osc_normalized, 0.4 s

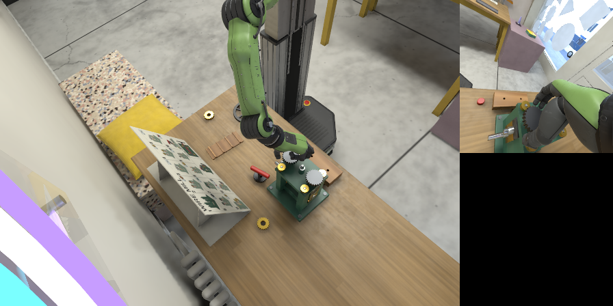R 429 -532 216, 1 -2 -100, 61 79 -1, 61, tips 17 6 124, 24 82 125, 6 82 125, -10 40 66. Base. Camera 731 -905 1071, -45 24 -86, 63 77 -11

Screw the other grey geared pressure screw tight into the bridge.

[-0.009, -0.023, -0.003, -0.030, -0.064, 0.148, -0.16, -0.013, 0.017, 0.000, 0.000, 0.000, 0.000, 0.000, 0.000, 0.000, 0.000, 0.000, 0.000, 0.000, 0.000, 0.000]
